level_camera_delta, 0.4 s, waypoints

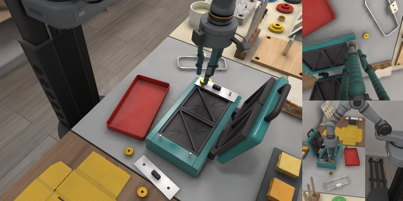R 185 534 566, 0 100 0, 8 0 100, 33. Base. Camera 647, 1 77 64, 100 -1 0

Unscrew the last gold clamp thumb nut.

R500523500500499500500 B500500500
